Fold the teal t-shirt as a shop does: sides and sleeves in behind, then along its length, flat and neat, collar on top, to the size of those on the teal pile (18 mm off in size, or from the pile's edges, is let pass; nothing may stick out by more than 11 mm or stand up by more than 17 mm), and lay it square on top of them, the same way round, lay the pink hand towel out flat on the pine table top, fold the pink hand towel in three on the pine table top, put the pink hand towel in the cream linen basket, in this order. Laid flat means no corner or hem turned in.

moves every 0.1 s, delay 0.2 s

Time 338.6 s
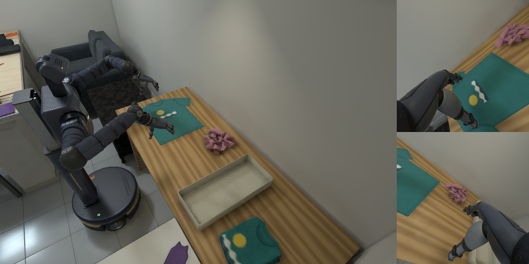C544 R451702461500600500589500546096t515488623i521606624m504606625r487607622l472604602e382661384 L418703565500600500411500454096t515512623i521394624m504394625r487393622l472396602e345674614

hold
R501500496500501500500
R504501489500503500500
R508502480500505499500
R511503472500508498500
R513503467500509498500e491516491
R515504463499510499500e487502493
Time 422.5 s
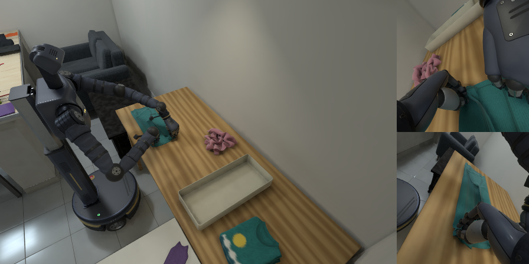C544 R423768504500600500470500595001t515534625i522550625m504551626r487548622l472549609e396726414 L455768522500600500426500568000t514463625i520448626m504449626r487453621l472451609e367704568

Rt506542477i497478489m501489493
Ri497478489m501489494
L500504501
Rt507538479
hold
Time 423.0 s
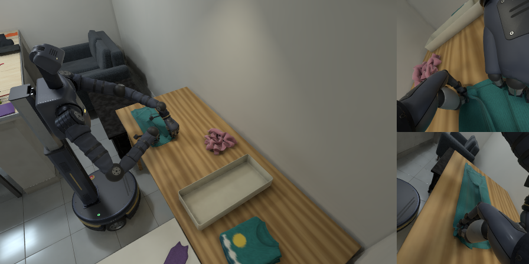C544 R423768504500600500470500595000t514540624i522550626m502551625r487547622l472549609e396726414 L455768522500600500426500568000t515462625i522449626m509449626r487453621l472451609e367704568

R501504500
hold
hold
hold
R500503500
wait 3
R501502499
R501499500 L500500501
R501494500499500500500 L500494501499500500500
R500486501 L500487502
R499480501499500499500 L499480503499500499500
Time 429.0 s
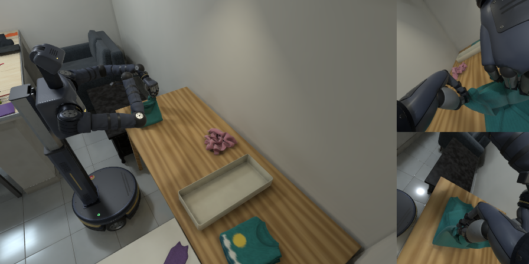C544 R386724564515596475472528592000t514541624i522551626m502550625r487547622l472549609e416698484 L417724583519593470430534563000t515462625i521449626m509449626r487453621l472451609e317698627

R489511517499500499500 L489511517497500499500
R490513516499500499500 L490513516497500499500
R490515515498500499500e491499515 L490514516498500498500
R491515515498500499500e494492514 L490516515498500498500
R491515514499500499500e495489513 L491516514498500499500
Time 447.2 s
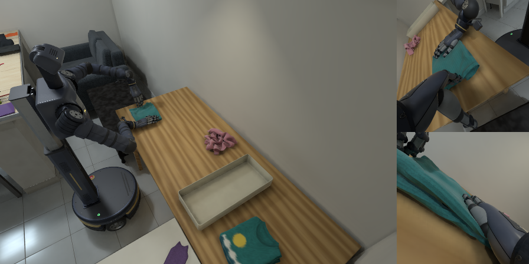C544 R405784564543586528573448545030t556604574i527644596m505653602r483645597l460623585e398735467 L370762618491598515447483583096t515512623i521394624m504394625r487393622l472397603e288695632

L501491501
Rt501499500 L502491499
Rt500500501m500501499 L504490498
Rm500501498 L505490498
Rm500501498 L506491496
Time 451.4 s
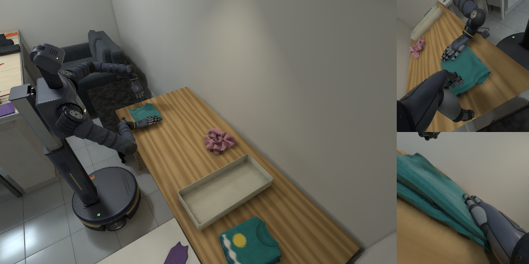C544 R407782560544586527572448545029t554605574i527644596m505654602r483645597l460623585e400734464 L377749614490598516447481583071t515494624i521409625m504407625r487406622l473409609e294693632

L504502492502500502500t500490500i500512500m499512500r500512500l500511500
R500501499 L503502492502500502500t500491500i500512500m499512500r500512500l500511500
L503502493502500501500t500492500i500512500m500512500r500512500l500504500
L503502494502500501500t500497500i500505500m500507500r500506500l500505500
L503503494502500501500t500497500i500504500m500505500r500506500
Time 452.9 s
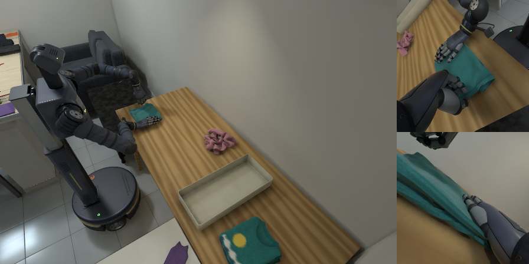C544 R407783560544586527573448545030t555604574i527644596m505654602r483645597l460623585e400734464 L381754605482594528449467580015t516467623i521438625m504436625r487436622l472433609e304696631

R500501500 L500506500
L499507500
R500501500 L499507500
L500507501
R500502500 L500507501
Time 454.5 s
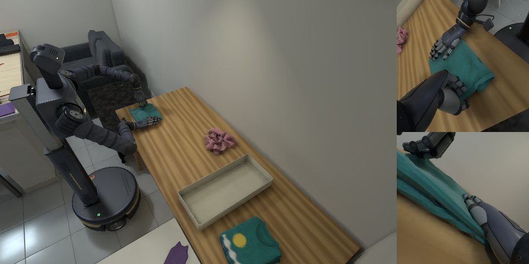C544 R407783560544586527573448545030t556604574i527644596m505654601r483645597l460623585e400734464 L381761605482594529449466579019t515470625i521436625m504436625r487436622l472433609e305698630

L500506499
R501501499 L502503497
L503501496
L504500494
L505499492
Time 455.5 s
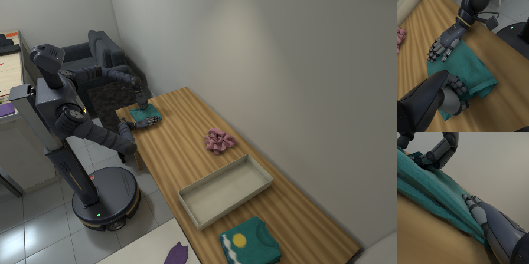C544 R407783560544586527573448545031t557603575i527644596m505654601r483645597l460623585e400734464 L384765601482594529449466579019t515470625i521436625m504436625r487436622l472433609e308700629

hold
Rt500500499 L500500500
Rt502499499
Rt501499499
Rt501499500
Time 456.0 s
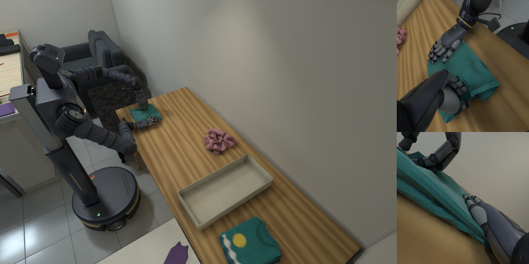C544 R407783560544586527573448545029t555604574i527644596m505654601r483645597l460623585e400734464 L384765600482594529449466579019t515470625i521436625m504436625r487436622l472433609e309700628

Rt499500500
Rt501500501
hold
hold
L500498500499500499500
L500496501498500499500
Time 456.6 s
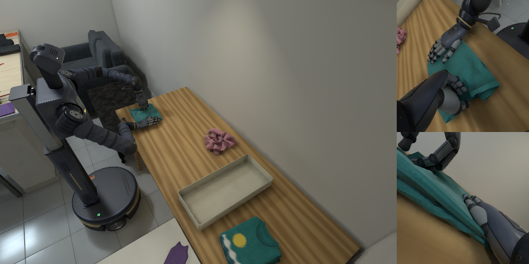C544 R407783560544586528573448545030t556604574i527644596m505654601r483645597l460623585e400734464 L384765600482594529449466579019t515470625i521436625m504436625r487436622l472433609e309700629

L499493501497500498500
Rt499500500 L498492502497500498500
L498493502496500497500
L498495502495500497500
L496497503492500496500
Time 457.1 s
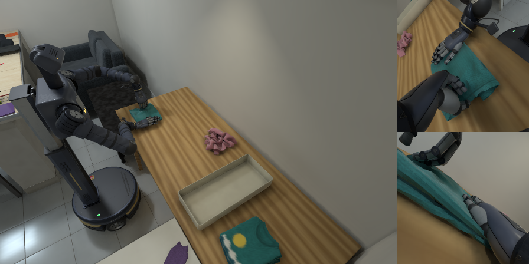C544 R407783560544586527573448545030t555604574i527644596m505654601r483645597l460623585e400734464 L384762601485596524448471581019t515470625i521436625m504436625r487436622l472433609e306699629

L496499504491500494500
L495500504490500493500
R500501500 L494500504489500494500
Rt501500500 L494500505489500494500
L494500505490500494500
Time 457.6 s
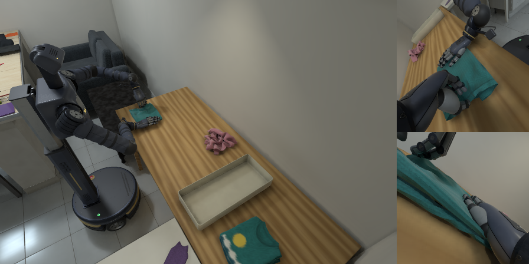C544 R407783560544586527573448545030t555604574i527644596m505654601r483645597l460623585e400734464 L382761602495600508446490584019t515470625i521436625m504436625r487436622l472433609e298700630

L493500504490500494500
L495500504489500493500
L496501503489499493500
L496503502490500494500e490502499
L496505502490500494500
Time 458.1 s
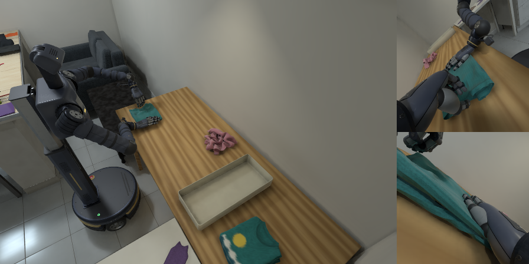C544 R407783560544586528573448545030t556604574i527644596m505654601r483645597l460623585e400734464 L379761604508599488447514583019t515470625i521436625m504436625r487436622l472433609e289701630

L497506501489500493500
L497507501489500493500
Rt499500500 L498508501490500494500
L500508499494500496500
L502507497497500498500
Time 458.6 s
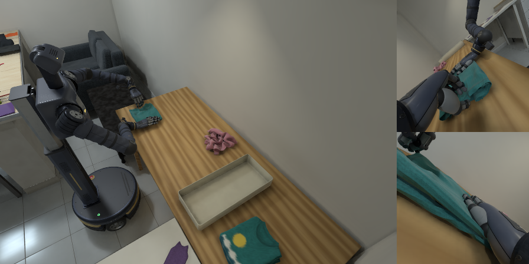C544 R407783560544586527573448545030t556604574i527644596m505654601r483645597l460623585e400734464 L378763604520593468450537578019t515470625i521436625m504436625r487436622l472433609e285705629

L503504495
L504503493
L504502493
L504500493
Rt499500501 L504500494
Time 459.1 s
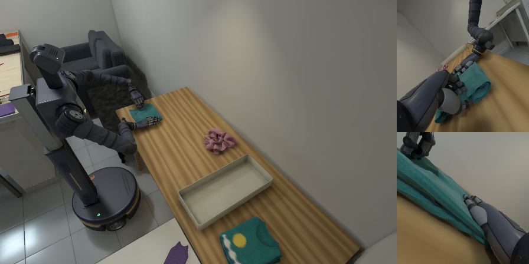C544 R407783560544586528573448545030t555604574i527644596m505654601r483645597l460623585e400734464 L379766601523591464451543576019t515470625i521436625m504436625r487436622l472433609e286709627

L504500494
Rt498500500 L503500495
Rt497501500 L502500497
hold
Rt498501500
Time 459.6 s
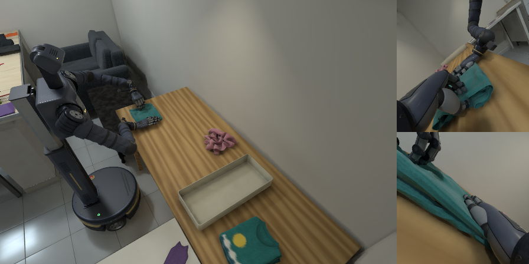C544 R407783560544586527573448545029t552604574i527644596m505654601r483645597l460623585e400734464 L381766598523591464451542576019t515470625i521436625m504436625r487436622l472433609e287710627

Rt499500500
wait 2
Rt499500500 L500501500
Rt499501500 L500502500
Rt501500500 L500502499
Rt500501500
Rt501500500 L500501500
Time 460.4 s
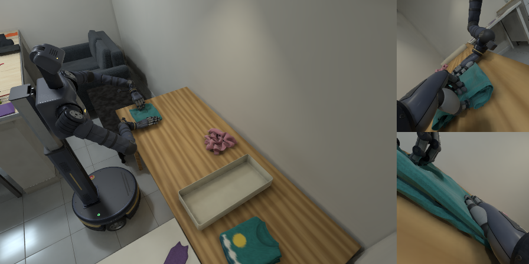C544 R407783560544586528573448545029t550605574i527644596m505654601r483645597l460623585e400734464 L381766598523591464451542576019t515470625i521436625m504436625r487436622l472433609e287710627

L501502500
Rt499500500
Rt501499500 Lt500501500
hold
Rt502499500 Lt500502500
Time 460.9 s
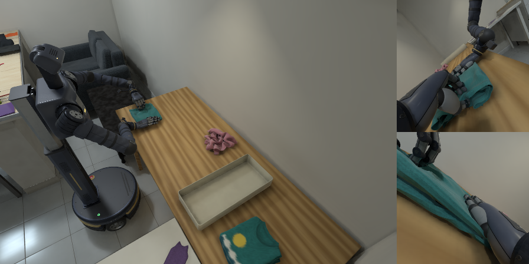C544 R407783560544586527573448545028t551605574i527644596m505654601r483645597l460623585e400734464 L381767598523591464451542576018t515469624i521436625m504436625r487436622l472433609e287710626

hold
Rt500500501 L500501500
Rt499500500
R500501500499500501500 Lt500503500
R501502500e503497502 L500502500
R501502500499500501500
R501502500499500501500t499501500 L500501500
R501502499499500501500t501500500 Lt500499500i500501499m500501499r500506500l500506500
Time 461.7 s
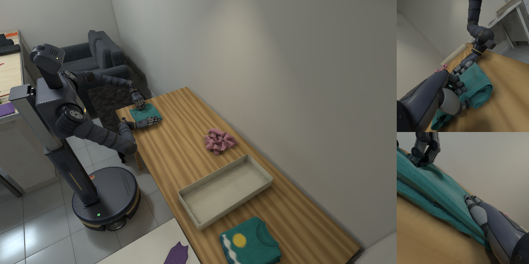C544 R407784560543586527573450546029t551605574i527644596m505654601r483645597l460623585e400734464 L381767598523591465451542576018t515469624i521436625m504436625r487436622l472433609e287710626

R502502498t499500500 Lt501495499i500504499m500502499
R504501497t500499500 Lt501493498i500505499m500503499
R504501496500501500500m499499501 Lt501492498
R503502496t499501501 L501500499t500495499l500501500
R503502496t498501501m499499502 L501501499t500499500r500501500l500501500
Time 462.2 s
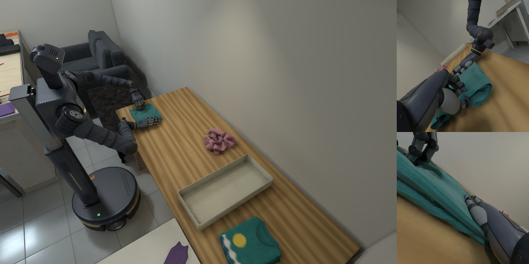C544 R407784560541587526574451546029t551605574i527644596m505654601r483645597l460623585e401733464 L381767598523591464451542576011t516465623i521439624m504438624r487441622l472439609e287710626

R503502496t499500501i500500501 L500501500t500503501i500500501l500502500
R503501496500501500500t500499500 Lt500504502r500502500
R503501496t501499500m500499501 L500501500t499504501i500499500
R503502496i500499500 Lm500501501l500501500
R503502496500501500500t499501500i500500499m501500499 Lt499503501r500501500l500501500
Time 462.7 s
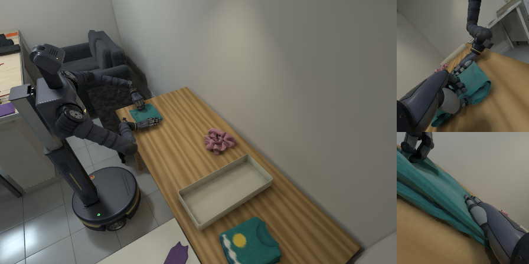C544 R409784558542587525575451545029t551605574i527644596m504653603r483645597l460623585e401733462 L381768598523591464451542576009t516464623i521440625m504439624r487443622l472441609e287711626

Rt498501500i499499500 L501502500
R502502498t499501500
Lt500504501
hold
Rt500499500
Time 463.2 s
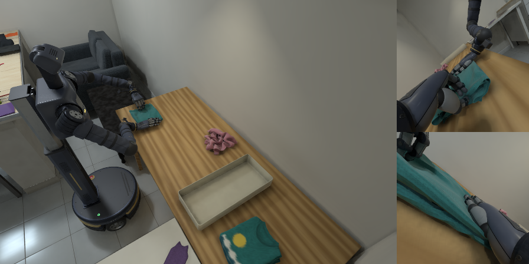C544 R409784557542587525575451545028t551605574i527643596m505653602r483645597l460623585e401733461 L381768598523591464451542576009t516463623i521439625m504440625r487444622l472442609e287711626

R501501499i500500501
R501498499 Li500500501
R500493499499499501500
R499489500
R499486501499499501500 Lr500501500l500501500
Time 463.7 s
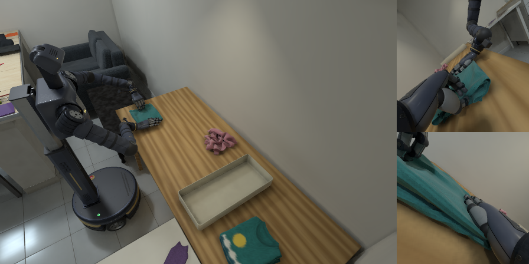C544 R409783557541588525575452545029t552605574i527644597m505653602r483645597l460623585e401733461 L381768598523591464451542576009t516464623i521439625m504440625r487444622l472442609e287711626

R498487502499499502500t503500500e506493502
R497490504499499502500i500500499
R494493508498500502500
R492494512498500502500t501500500
R491496515499499502500
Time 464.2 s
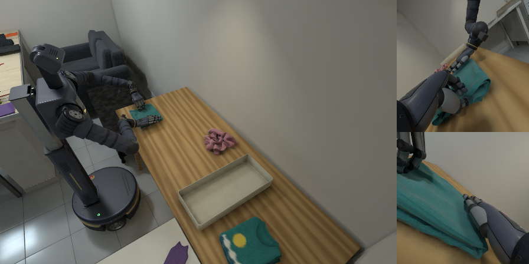C544 R408777558538589523576455547029t555604574i527643597m505653602r483645597l460623585e404730461 L381768598523591464451542576009t516464623i521439626m504440625r487445622l472443609e287711626

R490497516499499503500
R490498516t501499500
R491499515499500502500e496499516
R492502512499499502500t499500500
R494505509t499500500
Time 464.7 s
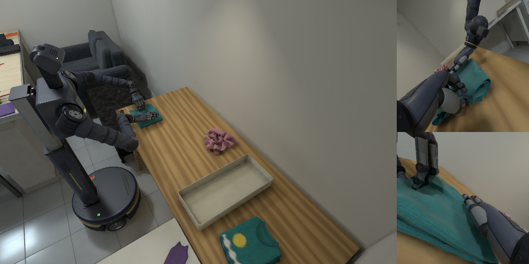C544 R402775566534591522577460549029t556604574i527643596m505653602r483645597l460623585e401731469 L381768598523591464451542576009t516464623i521439626m504440625r487445622l472443609e287711626

R496510506
R497513505
R498512503
R499509502500500500500
hold
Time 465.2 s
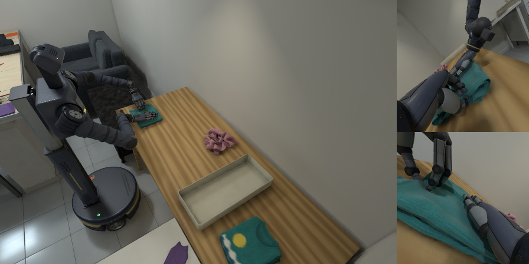C544 R399780570533592521577461550030t555604574i527643596m505653602r483645597l460623585e398732474 L381768598523591464451542576009t516464623i521439626m504440625r487445622l472443609e287711626

hold
hold
R500501500
hold
R500502500
hold
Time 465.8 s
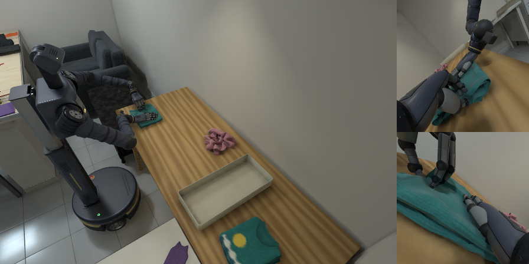C544 R399781570533592521578461550030t555604574i527643596m505653602r483645597l460623585e397733475 L381768598523591464451542576009t516464623i521439626m504440625r487445622l472443609e287711626

hold
R500501500
Rm499500501
R500502500
Ri500500501
Rm500499500
Rm500499501
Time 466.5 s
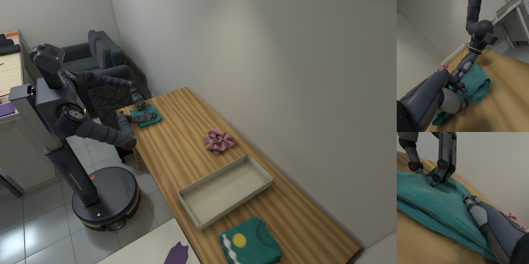C544 R399782570533592521577461550030t555604574i527644596m504654601r483645597l460623585e397734474 L381768598523591464451542576009t516464623i521439626m504440625r487445622l472443609e287711626

Rm500499500
Rm500499501
hold
Ri501499501
R501502500
hold
R500501500m501499501
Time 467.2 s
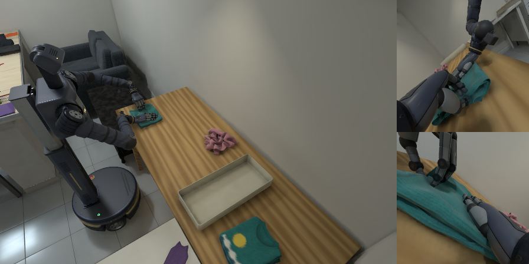C544 R399782570533592521577461550030t555604574i527644597m504654601r483645597l460623585e397734474 L381768598523591464451542576009t516464623i521439626m504440625r487445622l472443609e287711626

Ri500499501
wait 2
R501501499m500499502
R502501498
R502501498
R502501498
R502501497
